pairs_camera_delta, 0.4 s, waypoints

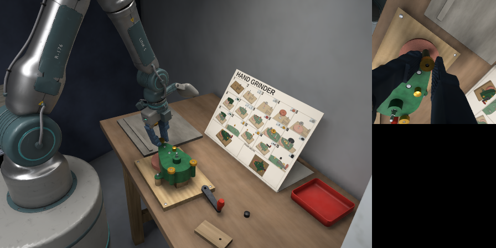R -81 51 1129, 9 78 62, 67 -51 55, 23. Base. Camera 759, 1 -84 -54

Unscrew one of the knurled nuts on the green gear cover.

position x=-7 y=-1 z=+2 rotation rx=+0.3 ry=-37.1 rz=-23.4 grip=-13 | base forward=+0 left=+0 turn_left=+0.1
